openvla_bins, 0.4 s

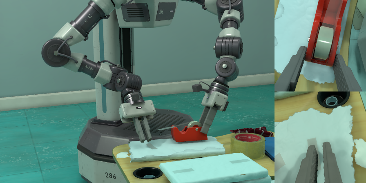R 30 160 1294, 27 83 -48, -94 11 -33, 11. L 213 135 1363, -39 92 -4, -13 -1 99, 46. Camera 737, -3 -98 -21

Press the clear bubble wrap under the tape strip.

132 132 133 157 126 133 18 128 128 128 128 128 128 75
